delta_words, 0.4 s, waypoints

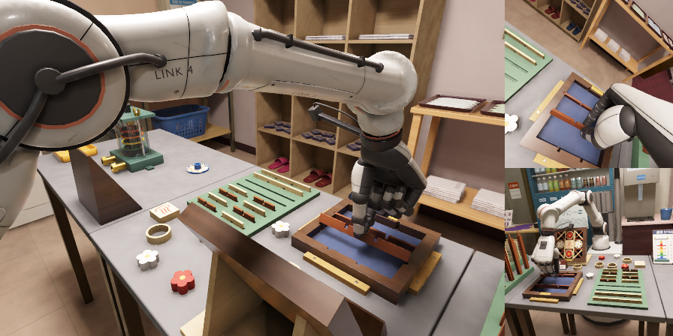R 216 356 502, -21 95 -21, 73 30 61, 0, tips 21 56 176, 23 78 178, 9 64 89, -14 60 80, -31 59 72. Base. Camera 416, -1 40 92, 100 2 0

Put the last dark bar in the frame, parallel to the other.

R right 3 down 6 away 3 cw 1 open 1t501510497i502490496m500500500r500500500l501500501 B500500500
